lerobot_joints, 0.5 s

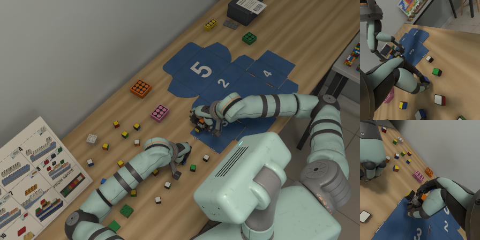R joints 61 60 -48 121 74 -86 74, 509 -143 94, 0 0 -100, 93 38 0, 50, tips 13 8 105, 19 71 106, 5 71 105. L joints 65 36 -57 111 82 -76 31, 440 -29 50, -1 0 -100, -33 94 0, 6, tips 13 -25 105, 13 -51 105, 6 -37 58. Torso joints 184. Base. Camera -49 247 1185, 47 -26 -84, -49 -87 -1
{"right_j1.pos": 60.9, "right_j2.pos": 59.8, "right_j3.pos": -48.3, "right_j4.pos": 121.4, "right_j5.pos": 74.2, "right_j6.pos": -86.3, "right_j7.pos": 74.2, "right_grip.pos": 62, "right_thumb_x.pos": 12.7, "right_thumb_y.pos": 8.4, "right_thumb_z.pos": 104.5, "right_index_x.pos": 19.3, "right_index_y.pos": 70.8, "right_index_z.pos": 105.5, "right_middle_x.pos": 4.7, "right_middle_y.pos": 70.8, "right_middle_z.pos": 105.2, "left_j1.pos": 65.4, "left_j2.pos": 36.2, "left_j3.pos": -56.9, "left_j4.pos": 110.7, "left_j5.pos": 81.7, "left_j6.pos": -76.0, "left_j7.pos": 30.8, "left_grip.pos": 8, "left_thumb_x.pos": 12.7, "left_thumb_y.pos": -25.1, "left_thumb_z.pos": 104.5, "left_index_x.pos": 13.1, "left_index_y.pos": -51.2, "left_index_z.pos": 105.4, "left_middle_x.pos": 5.6, "left_middle_y.pos": -36.5, "left_middle_z.pos": 58.3, "t1.pos": 184.0, "forward.pos": 0.0, "left.pos": 0.0, "turn_left.pos": 0.0}

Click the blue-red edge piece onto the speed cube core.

{"right_j1.pos": 60.9, "right_j2.pos": 59.8, "right_j3.pos": -48.3, "right_j4.pos": 121.4, "right_j5.pos": 74.1, "right_j6.pos": -86.2, "right_j7.pos": 74.2, "right_grip.pos": 43, "right_thumb_x.pos": 16.0, "right_thumb_y.pos": 52.3, "right_thumb_z.pos": 89.5, "right_index_x.pos": 18.5, "right_index_y.pos": 48.6, "right_index_z.pos": 102.3, "right_middle_x.pos": 4.5, "right_middle_y.pos": 48.6, "right_middle_z.pos": 98.3, "left_j1.pos": 63.0, "left_j2.pos": 32.4, "left_j3.pos": -57.4, "left_j4.pos": 102.3, "left_j5.pos": 76.7, "left_j6.pos": -72.3, "left_j7.pos": 26.6, "left_grip.pos": 0, "left_thumb_x.pos": 12.7, "left_thumb_y.pos": -25.1, "left_thumb_z.pos": 103.6, "left_index_x.pos": 13.1, "left_index_y.pos": -50.2, "left_index_z.pos": 105.4, "left_middle_x.pos": 5.6, "left_middle_y.pos": -36.6, "left_middle_z.pos": 56.9, "t1.pos": 184.3, "forward.pos": 0.0, "left.pos": -0.1, "turn_left.pos": 0.0}
